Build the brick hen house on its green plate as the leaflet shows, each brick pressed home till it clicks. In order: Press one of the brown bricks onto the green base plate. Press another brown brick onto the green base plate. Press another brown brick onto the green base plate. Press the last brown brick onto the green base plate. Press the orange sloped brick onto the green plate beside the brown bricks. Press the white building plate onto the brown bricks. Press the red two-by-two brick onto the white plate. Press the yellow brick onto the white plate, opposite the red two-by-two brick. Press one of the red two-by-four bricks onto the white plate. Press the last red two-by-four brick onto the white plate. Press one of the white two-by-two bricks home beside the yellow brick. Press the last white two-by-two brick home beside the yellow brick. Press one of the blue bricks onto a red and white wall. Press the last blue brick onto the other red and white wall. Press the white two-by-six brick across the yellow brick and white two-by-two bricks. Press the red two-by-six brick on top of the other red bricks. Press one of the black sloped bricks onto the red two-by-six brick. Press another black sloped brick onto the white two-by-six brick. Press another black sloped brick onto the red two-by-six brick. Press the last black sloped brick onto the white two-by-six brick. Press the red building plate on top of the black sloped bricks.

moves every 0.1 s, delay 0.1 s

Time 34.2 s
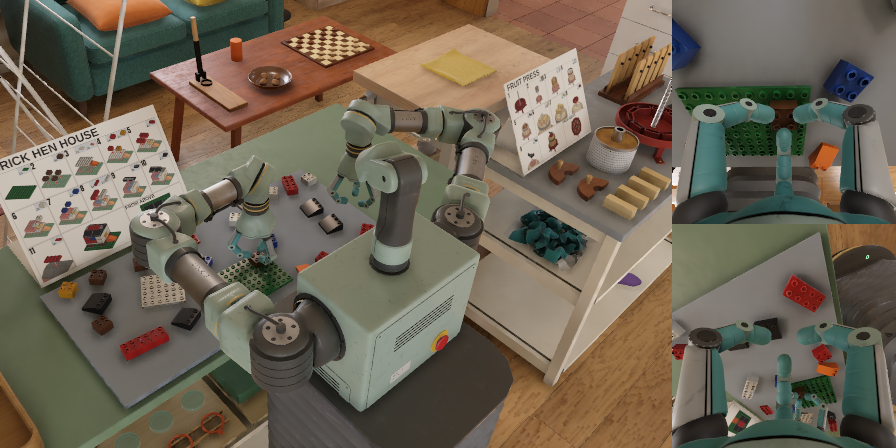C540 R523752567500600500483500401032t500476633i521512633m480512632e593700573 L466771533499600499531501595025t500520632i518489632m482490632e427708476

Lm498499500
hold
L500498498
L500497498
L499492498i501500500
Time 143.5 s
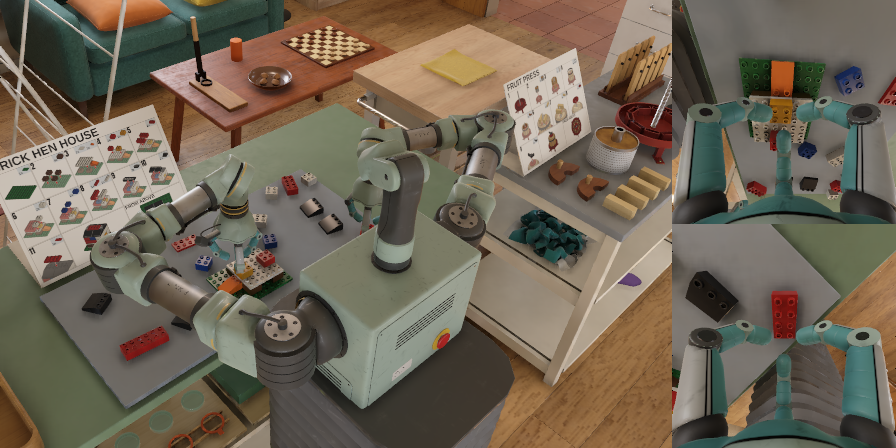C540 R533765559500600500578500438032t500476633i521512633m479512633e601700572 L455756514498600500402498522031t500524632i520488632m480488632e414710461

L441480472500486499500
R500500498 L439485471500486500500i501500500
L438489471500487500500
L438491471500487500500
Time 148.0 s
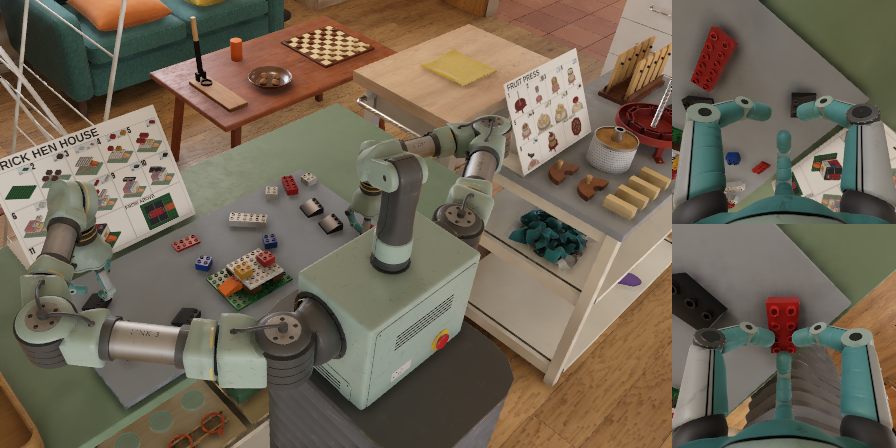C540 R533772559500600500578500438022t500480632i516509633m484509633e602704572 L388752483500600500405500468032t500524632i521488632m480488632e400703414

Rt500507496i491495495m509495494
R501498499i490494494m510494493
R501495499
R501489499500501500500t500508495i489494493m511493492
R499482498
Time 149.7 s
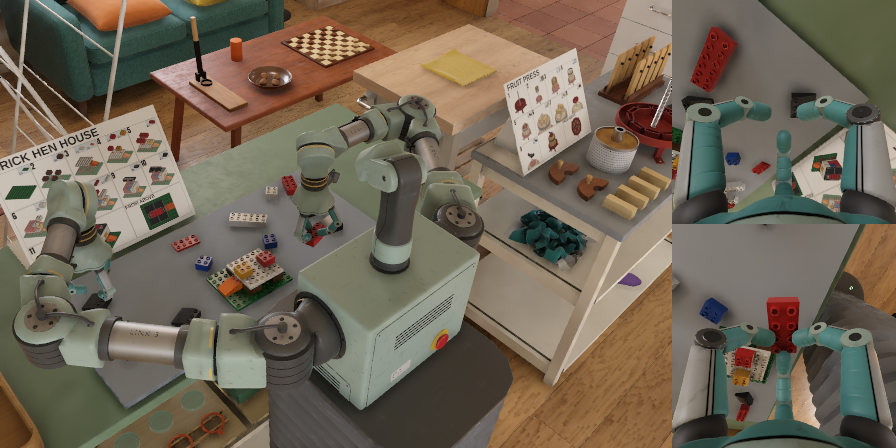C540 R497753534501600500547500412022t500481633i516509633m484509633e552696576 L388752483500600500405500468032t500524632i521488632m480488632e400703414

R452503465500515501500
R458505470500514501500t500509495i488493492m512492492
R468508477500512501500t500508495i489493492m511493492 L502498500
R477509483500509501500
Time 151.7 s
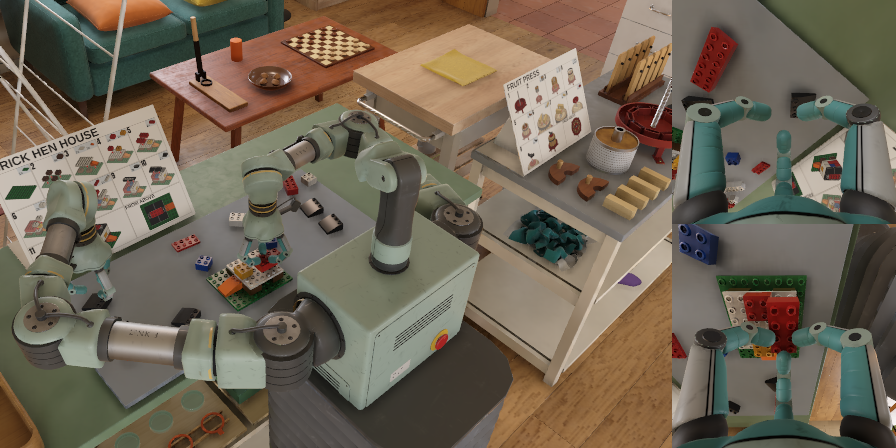C540 R472757517500600500522500402022t500480633i516509633m484509633e523701565 L388752483500600500405500468032t500524632i521488632m480488632e400703414

R503507499
R502509500
R502509501
R501508500
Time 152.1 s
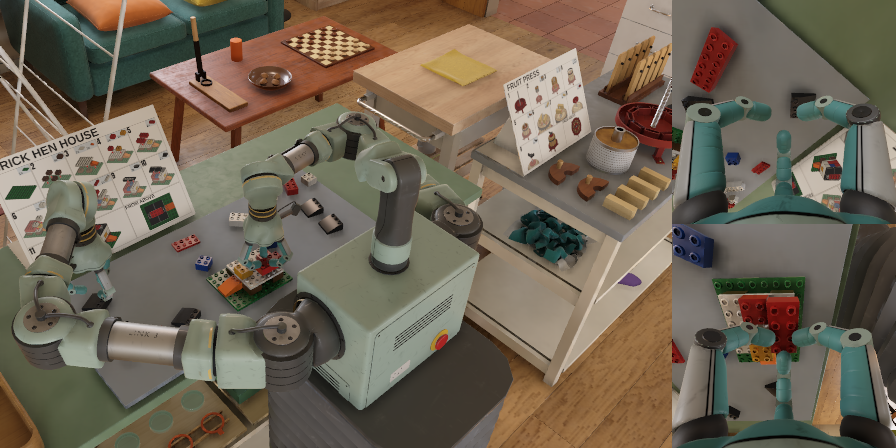C540 R473760517501600502520502402022t500480633i516509633m484509633e522703565 L388752483500600500405500468032t500524632i521488632m480488632e400703414

R501505500
R501502500
R501500500
hold
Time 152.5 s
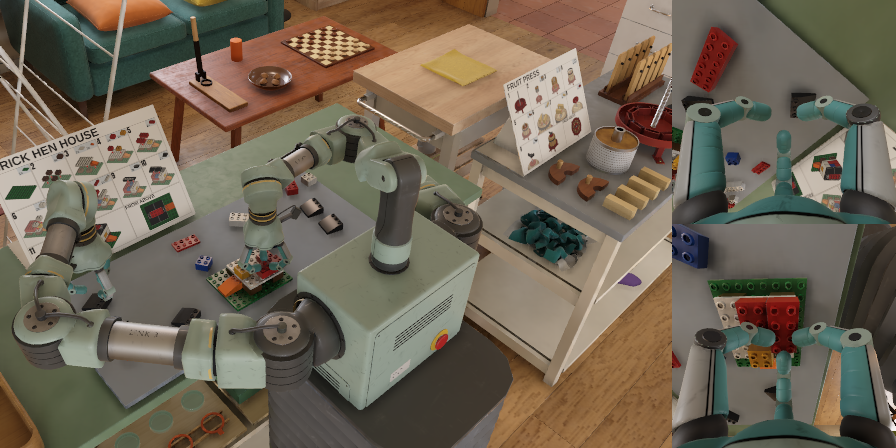C540 R473762517501600502520502402022t500480633i516509633m484509633e522704565 L388752483500600500405500468032t500524632i521488632m480488632e400703414

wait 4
R501499499
R500499499
R500500499
R500500500
R501501500
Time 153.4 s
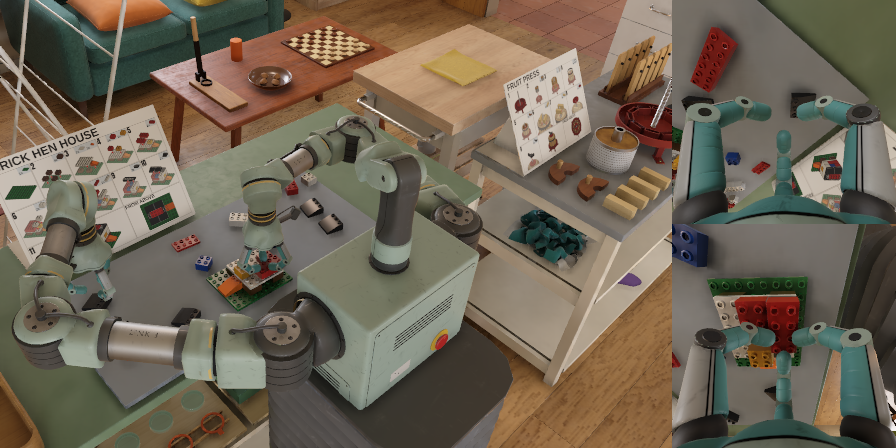C540 R472762517501600502520502402022t500480633i516509633m484509633e521704565 L388752483500600500405500468032t500524632i521488632m480488632e400703414

R501501500
Ri489493493m511492492
R502500500
hold
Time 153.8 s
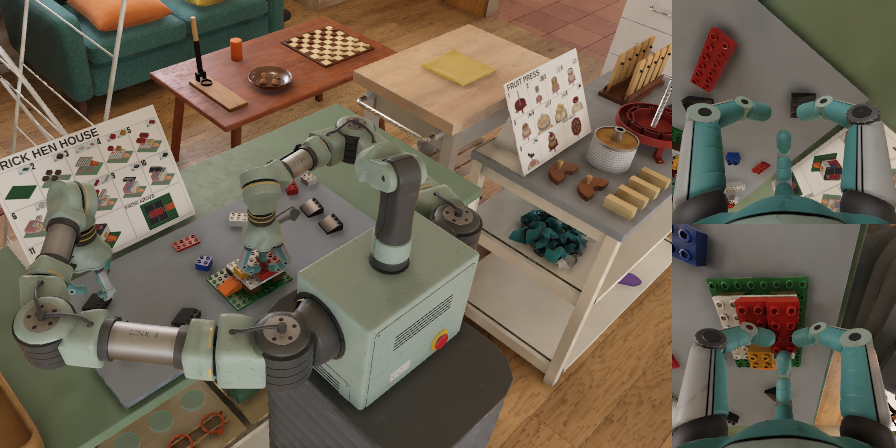C540 R472763517501600502520502402022t500480633i516509633m484509633e521704565 L388752483500600500405500468032t500524632i521488632m480488632e400703414

hold
Rt500504498i494496497m506496497
R501499500t500501500i499500500m501500500
Rt500498500i501501500m499501500
R501498500t500497500i503502500m497502500
R502495500
R502493500
R506493504
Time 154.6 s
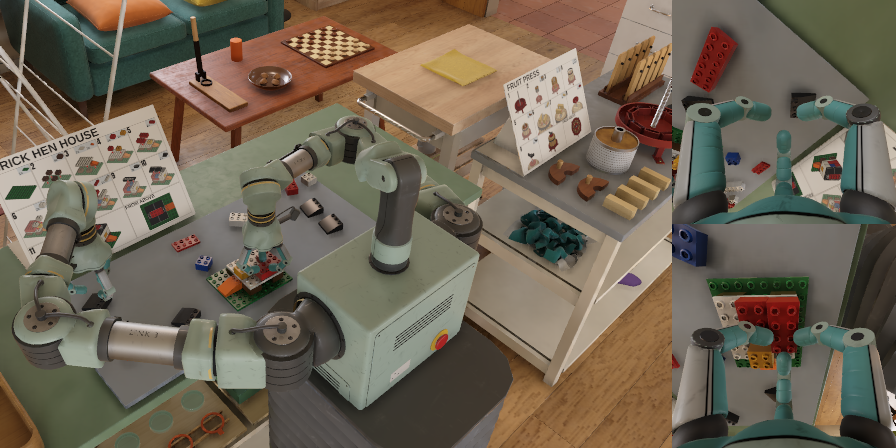C540 R472763517501600502520502402027t500478633i518510633m482511633e521704565 L388752483500600500405500468032t500524632i521488632m480488632e400703414

R510495507
R510497507t500501499m500500499
R507498504i500500499
hold
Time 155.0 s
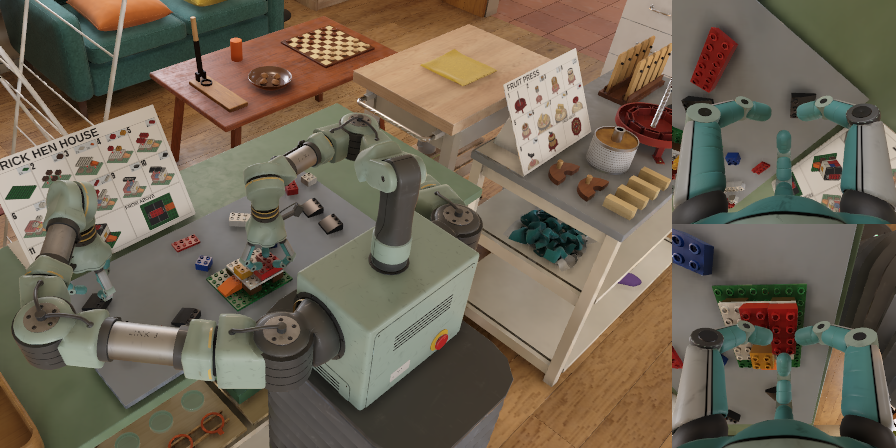C540 R474761518501600502520502402029t500477633i519511633m481511633e524703566 L388752483500600500405500468032t500524632i521488632m480488632e400703414

hold
hold
Rt500504500i496498500m504498500
hold
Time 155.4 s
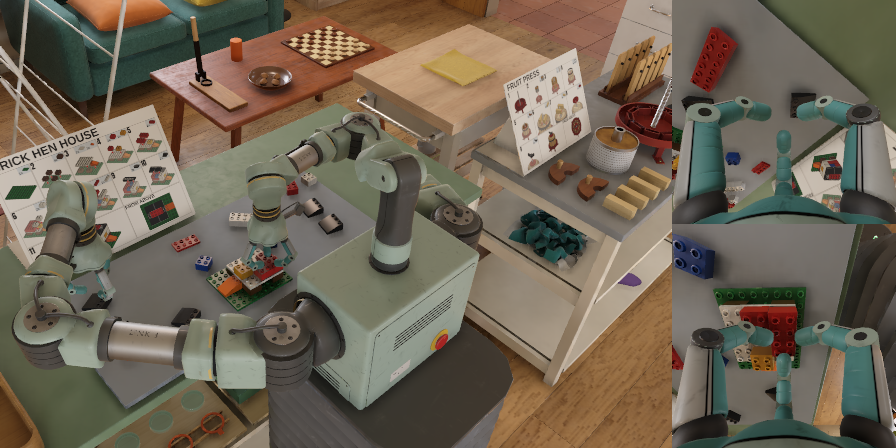C540 R475761519501600502520502402028t500478632i519511632m481511632e524703566 L388752483500600500405500468032t500524632i521488632m480488632e400703414

Rt500504500i496498500m504498500
Rt500503500i496498500m504498500
Rt500503500i496498500m504497500
Rt500503500i496498500m504497500
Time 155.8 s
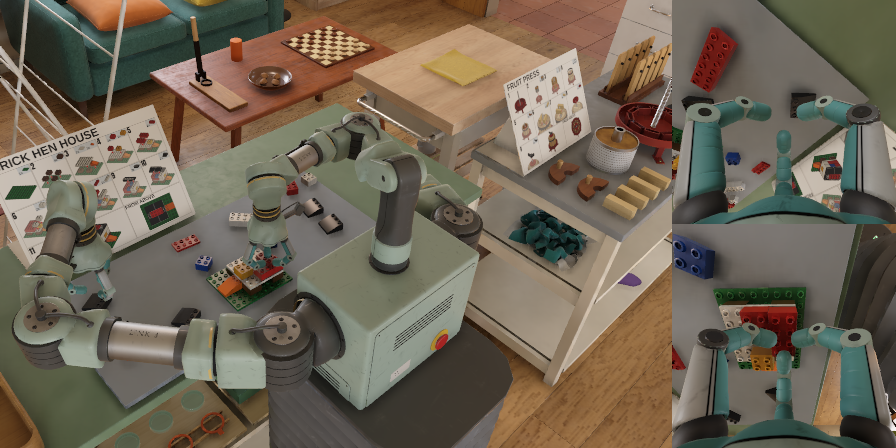C540 R475761519501600502520502402017t500483632i514508632m486508632e524703566 L388752483500600500405500468032t500524632i521488632m480488632e400703414

Rt500504500i496497500m504497500
Rt500504500i496497500m504498500
Rt500504500i496497500m504498500
Rt500504500i496498500m504498500
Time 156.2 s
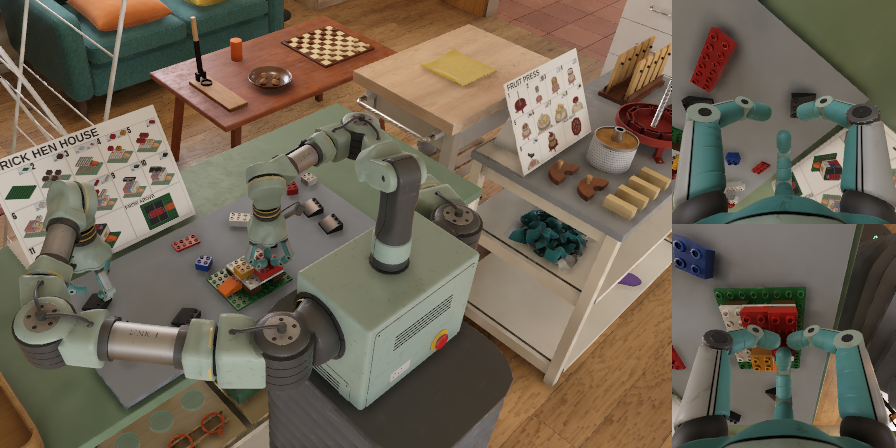C540 R475761519501600502520502402008t500487632i510506633m490506633e524703566 L388752483500600500405500468032t500524632i521488632m480488632e400703414

Rt500504500i495498500m504498500
Rt500504500i495498500m504498500
Rt500505501m504498500
Rt500501499i497499498m503499498
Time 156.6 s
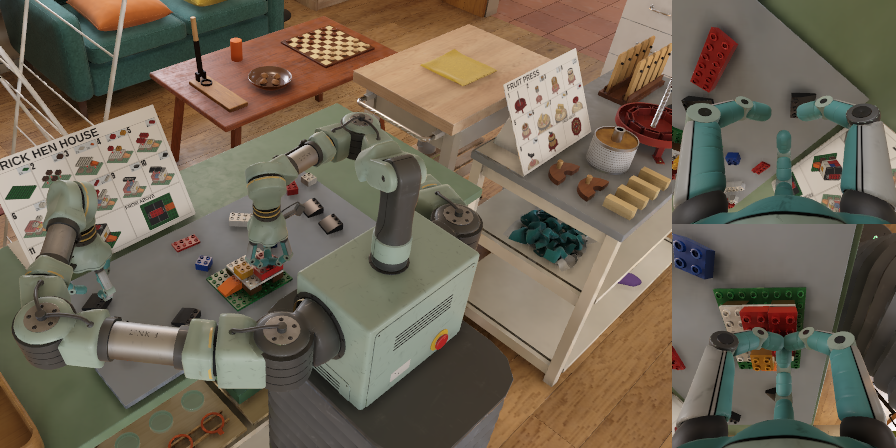C540 R475761519501600502520502402000t500492633i506504634m493504634e524703566 L388752483500600500405500468032t500524632i521488632m480488632e400703414

Rt500503498i495497496m505497496
R501500500t500503497i494496496m506496496
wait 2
R502501500
R502504500
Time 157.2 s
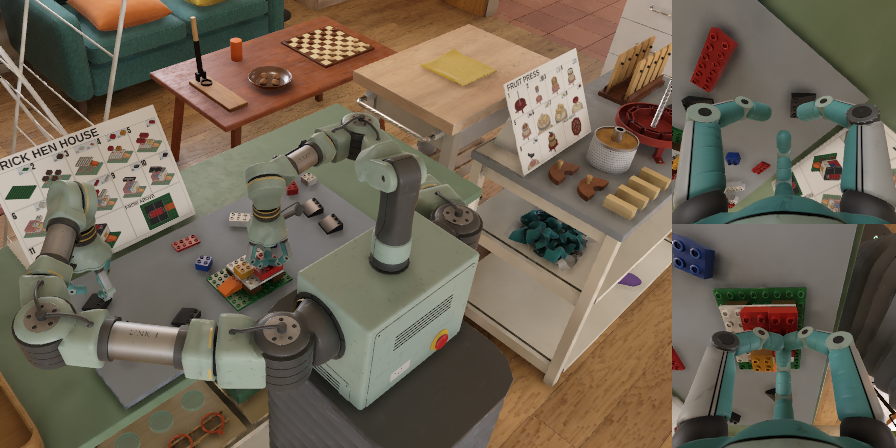C540 R475761519501600502520502402000t500492633i506503634m493503634e524703566 L388752483500600500405500468032t500524632i521488632m480488632e400703414

R502508500
R501511500
R501515500
R501517501i494499497m505498497
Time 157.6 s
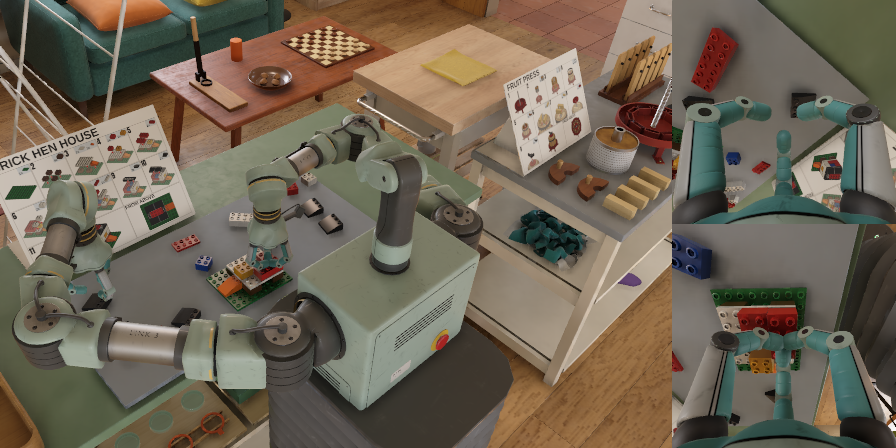C540 R475763519501600502520502402000t500492633i507502633m494502633e524705566 L388752483500600500405500468032t500524632i521488632m480488632e400703414

R501517501t500510494i485494490m514493490
R501518501t500516488i477489480m522489480
Rt500519485i473487474m525487474
Ri475486476m524486476
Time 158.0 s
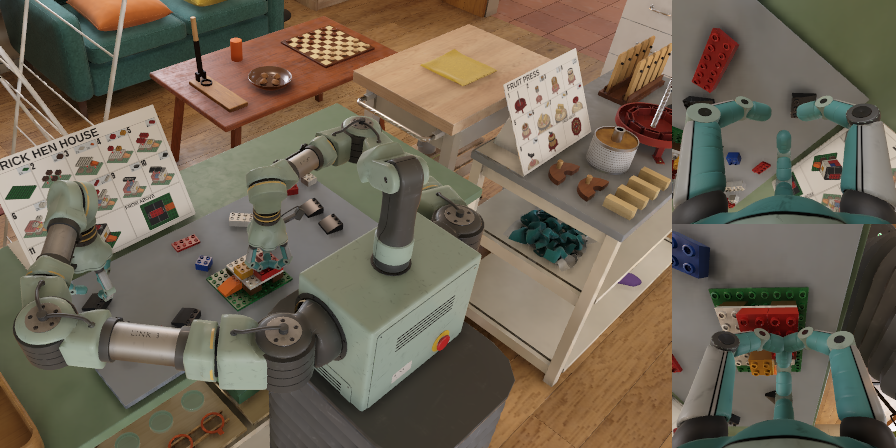C540 R474764519500600502520502402000t500494630i506503631m495503631e524705566 L388752483500600500405500468032t500524632i521488632m480488632e400703415

R503515501
R503511501t500518487
R503507501t500516488i477488479m522487479
R503503501t500513491i481490484m518490484
R503498500501500499500t500509494i485493489m514493489
R503493500t500504497i490496494m509496494
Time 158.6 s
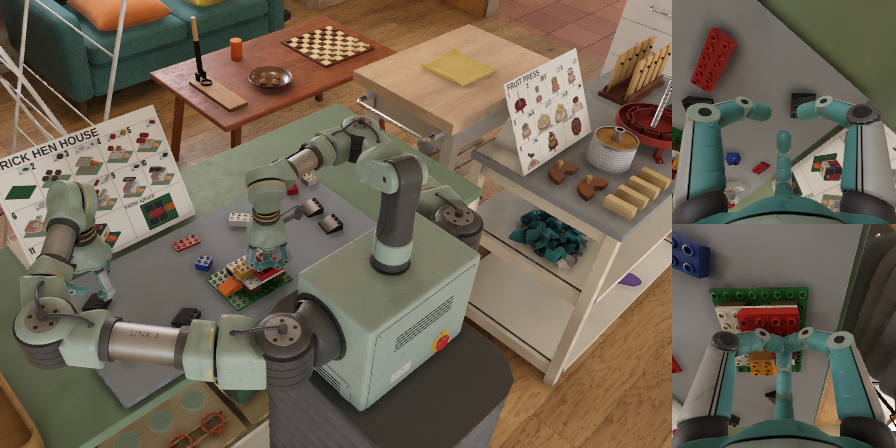C540 R474764519501600502520501402000t500494631i506503631m495503631e524705566 L388753483500600500405500468032t500524632i521488632m480488632e400704415

R503489500t500500499i496500499m503499499
R502486499t500499500i497500499m502499499
R502488499
Rm503499498
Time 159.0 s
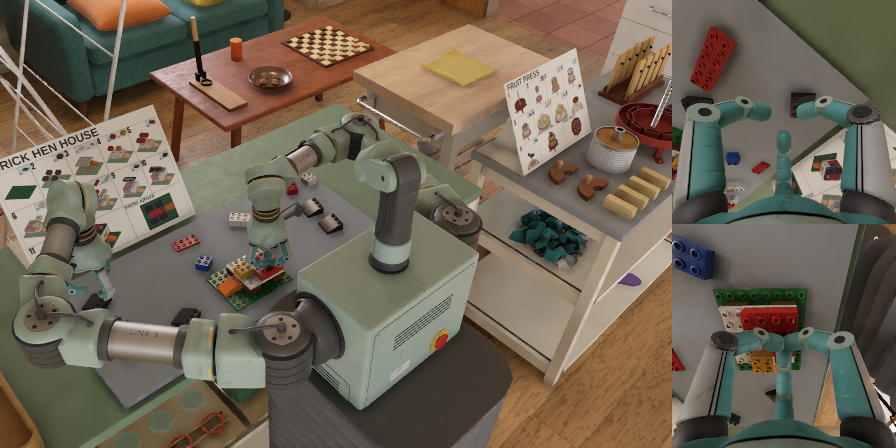C540 R475761519501600502520502402000t500492632i506504633m494504633e524703566 L388752483500600500405500468032t500524632i521488632m480488632e400703414

hold
Rt500502499m503499498
hold
hold
R502495506500496500500t500500499i499500498m501500498
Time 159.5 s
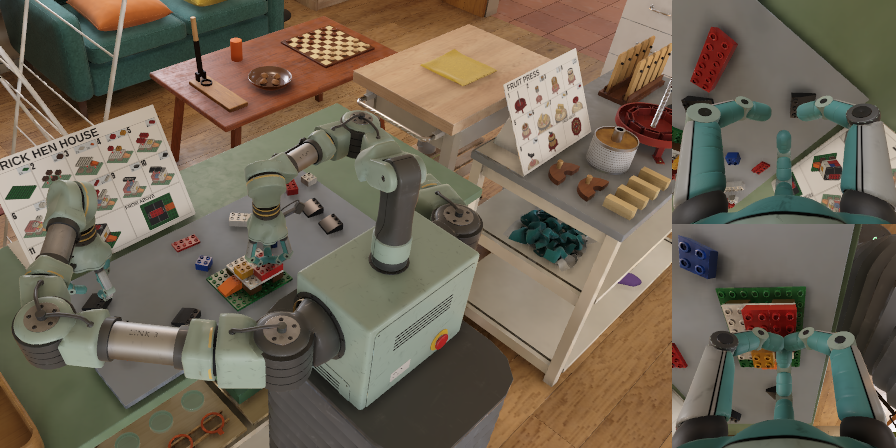C540 R475760519501600502520502402000t500492632i506504633m494504633e524702566 L388752483500600500405500468032t500524632i521488632m480488632e400703414

R502490514500492500500t500493501i506504500m494504500
R504488529499486500500t500485501i514509500m486509500
R505489541499482500500t500484501i516510500m484510500
R507492555499478500500i511507500m489507500
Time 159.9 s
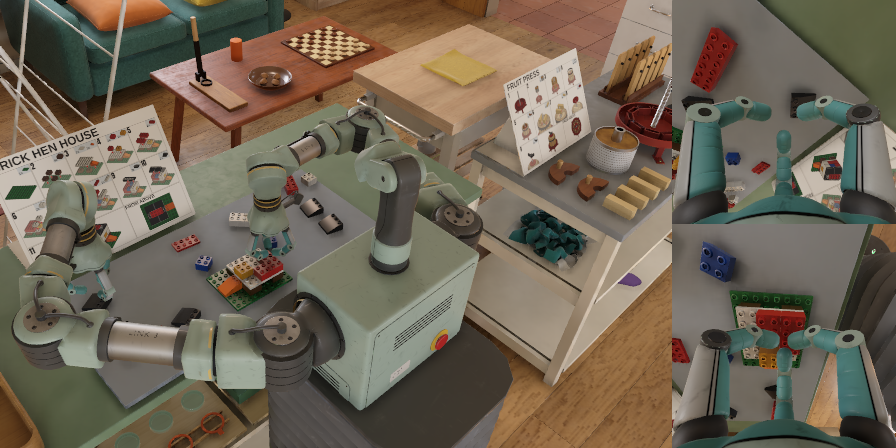C540 R475757525501600502530502405018t500482633i514509633m486509632e527699568 L388752483500600500405500468032t500524632i521488632m480488632e400703414

R507493565500476501500t500496500i505503500m495503501
R508496571500475501500
R508497572500474501500i500499500m500499500
R508499572500474500500
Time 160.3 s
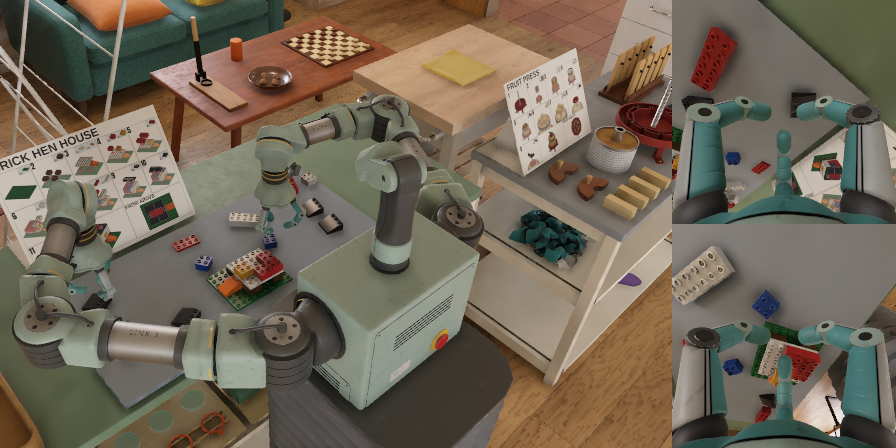C540 R477756550500600501559501419035t500475633i522513633m478514633e543694574 L388752483500600500405500468032t500524632i521488632m480488632e400703414

R508501572500474500500
R508503572500475500500t500501500i499499500m501499500
R508505572500475500500
R508507572500474500500
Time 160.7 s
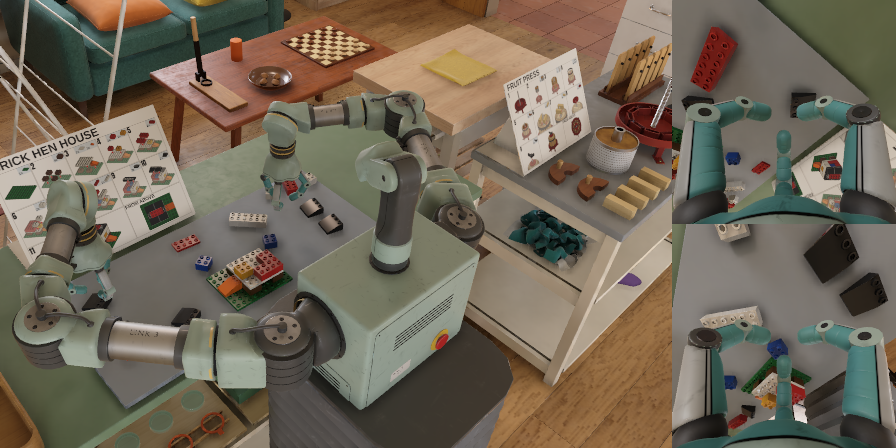C540 R479756573500600500578500438033t500476633i521512633m479513632e549693575 L388752483500600500405500468032t500524632i521488632m480488632e400703414

R507509570500474500500
R507511564501475500500
R506513555501478500500
R505515542501481500500
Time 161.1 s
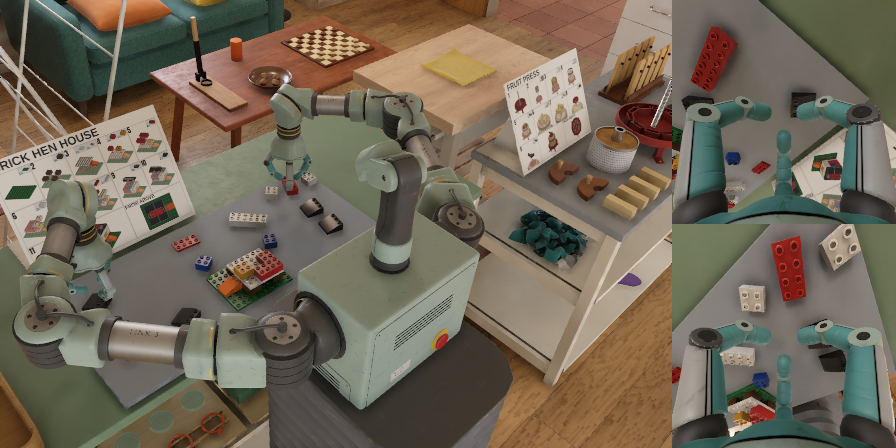C540 R481760597500600500593500464032t500476633i521512632m479512633e549694575 L388752483500600500405500468032t500524632i521488632m480488632e400703414

R503515529500486500500
R502513515501490500500
R502508507
hold
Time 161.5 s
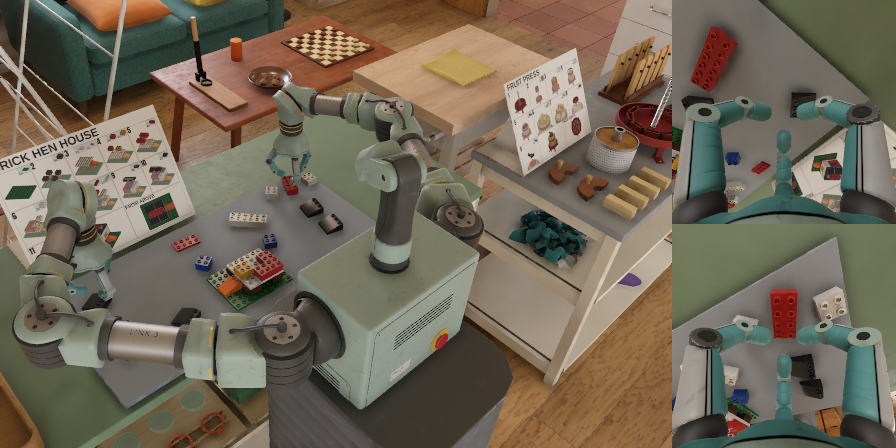C540 R482766607501600500598499480032t500476633i521512632m479512633e545698575 L388752483500600500405500468032t500524632i521488632m480488632e400703414

hold
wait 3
R501499498
hold
R501499498
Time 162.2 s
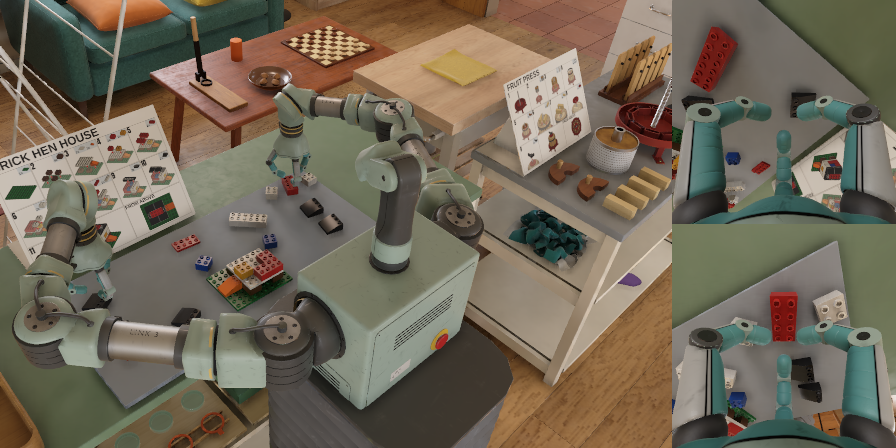C540 R482766607501600501598500481032t500476633i521512632m479512633e545698575 L388752483500600500405500468032t500524632i521488632m480488632e400703414

hold
hold
R501506499499499501500
R502512499
R502515499
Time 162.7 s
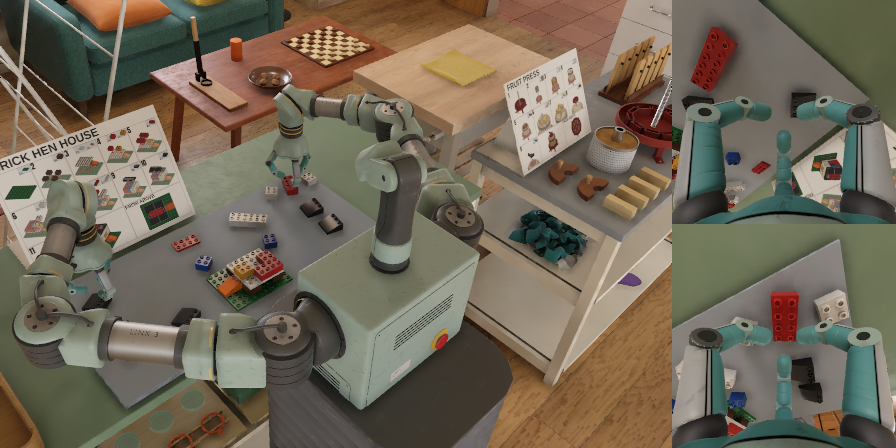C540 R482767607500600500598500481032t500476633i521512632m479512633e545698575 L388752483500600500405500468032t500524632i521488632m480488632e400703414

R502512499
R501508498
R501504499
R501501499
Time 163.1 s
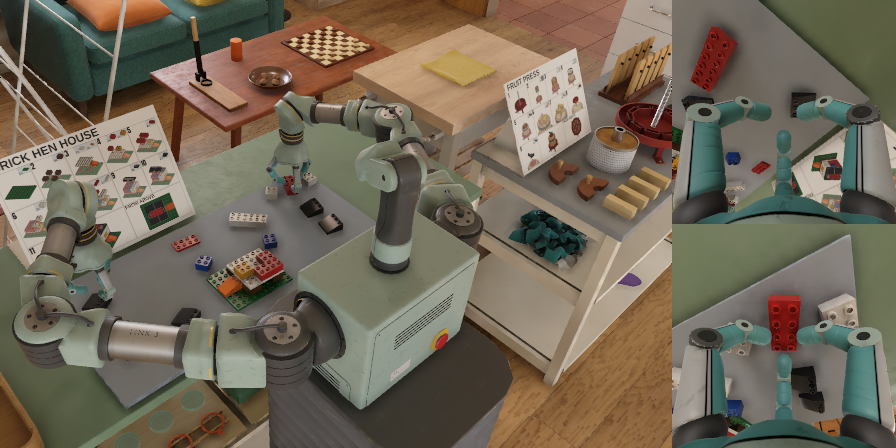C540 R482772607500600500598500481032t500476633i521512632m479512633e545701575 L388752483500600500405500468032t500524632i521488632m480488632e400703414

hold
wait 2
Rt500504500i496498500m503498500
R502499500m504497500
Rt500504500i496498500m504497500
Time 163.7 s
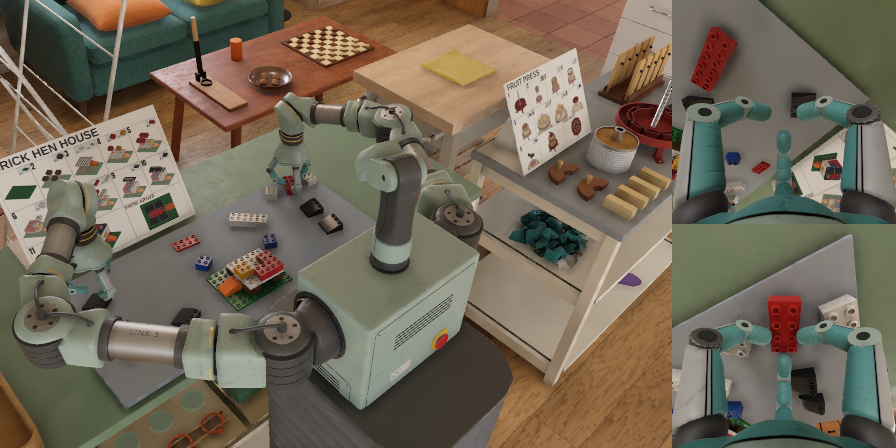C540 R482772607500600500598500481031t500477633i520512633m480512633e545702575 L388752483500600500405500468032t500524632i521488632m480488632e400703414

Rt500504500i496498500m504498500
Ri496498500m504498500
R501498499t500498500i500499500m504498500
R501498499t500502497i495497496m505497496
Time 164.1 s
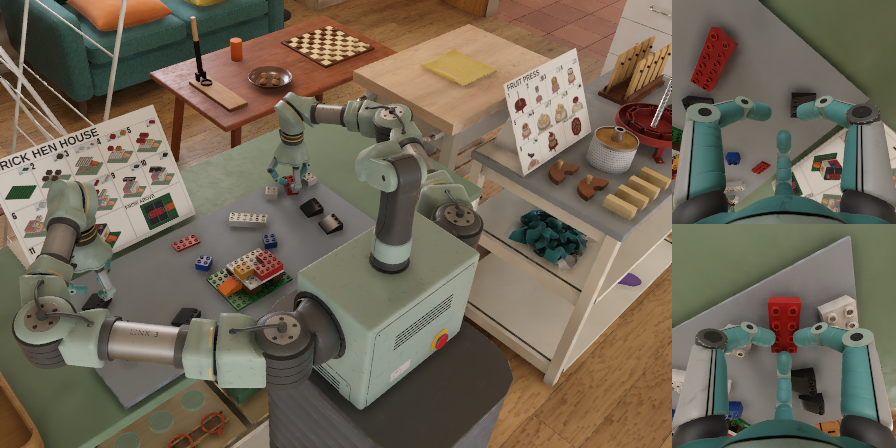C540 R482772607500600500598500481023t500481633i517510633m484510633e545701575 L388752483500600500405500468032t500524632i521488632m480488632e400703414

R501495499t500503497i495497496
R501488499500501500500t500506497i493497496m505497496
R501480496500502500500i492496496m506497496
R499472488500507500500t500506497m507496496
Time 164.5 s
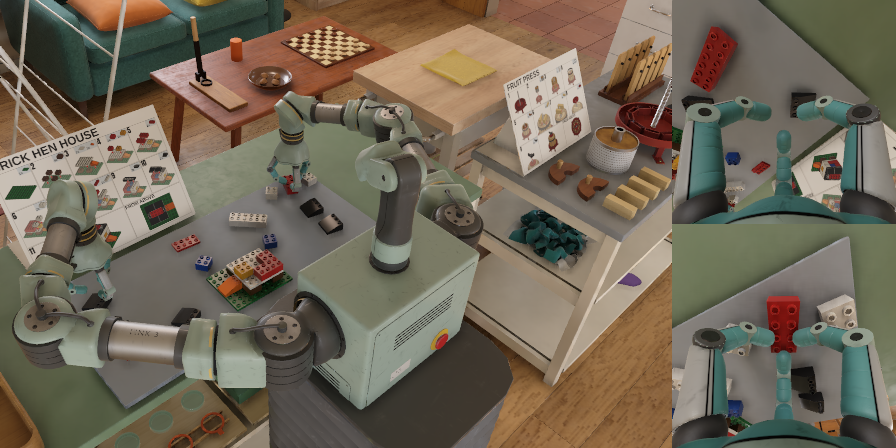C540 R482770607500600500598500481022t500480633i517510633m484509632e545700575 L388752483500600500405500468032t500524632i521488632m480488632e400703414

R495467475500513500500t500507497i491494495m508495495
R490466459500519500500t500507496i490494494m509495494
R486470445500523500500
R484476436500526500500t500508495i489493492m510494493
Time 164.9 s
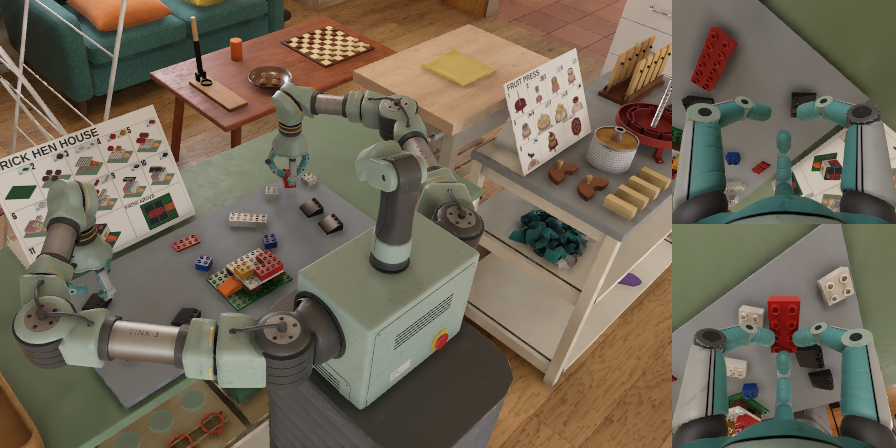C540 R480760598500600500594500465022t500480633i517510633m484509633e547693575 L388752483500600500405500468032t500524632i521488632m480488632e400703414

R483481432500527500500t500509495i488492492m511494493
R482486431500527500500i488492491m512493492
R482490430499527500500t500510494i487492491
R482493431499527500500i486491490m513492491
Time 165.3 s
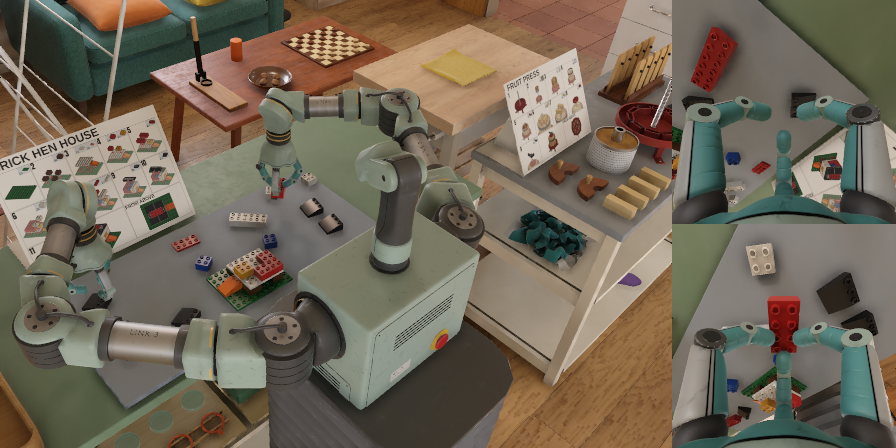C540 R474753575500600501578501438022t500480633i517510633m484509633e544690573 L388752483500600500405500468032t500524632i521488632m480488632e400703414

R483496430499527500500t500511493
R482498430499527500500i485490489m514492490
R483500431499527500500
R484503437499526500500
